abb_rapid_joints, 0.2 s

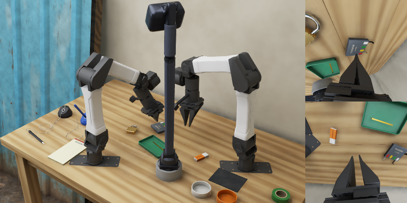R joints 50 4 104 76 89 74, 195 -69 107, -6 -3 -100, 41 91 -6, 16. L joints 39 -1 125 38 68 -103, 311 69 50, 0 -48 -88, 58 -72 39, 0. Camera -1199 -28 984, 87 6 -49, 7 -100 0
T_ROB_R: MoveAbsJ [49.6,4.4,103.7,75.7,88.5,73.6], vmax, fine, tool0;
T_ROB_R: g_MoveTo 16.3;
T_ROB_L: MoveAbsJ [38.5,-1.1,125.0,37.5,67.9,-102.5], vmax, fine, tool0;
T_ROB_L: g_MoveTo 0.0;

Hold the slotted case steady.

T_ROB_R: MoveAbsJ [56.5,7.6,104.1,72.5,88.6,85.4], vmax, fine, tool0;
T_ROB_L: MoveAbsJ [36.1,-2.5,128.6,34.0,64.2,-103.6], vmax, fine, tool0;
